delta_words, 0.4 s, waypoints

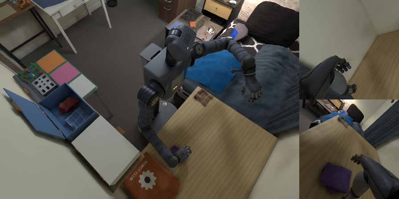R 190 1245 153, 6 100 -4, 77 -2 64, 96, tips 15 -23 117, 21 117 117, 4 118 119, -12 118 115, -28 115 95. L 592 920 459, 8 95 -30, -26 31 91, 50, tips 15 -14 124, 21 -79 126, 4 -79 125, -12 -80 122, -28 -82 109. Base. Camera 1310, -3 90 44, 100 3 0

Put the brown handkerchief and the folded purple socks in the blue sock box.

R right 1 down 11 tipaway 0t500500500m500500500l500501499 L right 0t500500500i500500500m500500500r500500499l500500500 B500500500
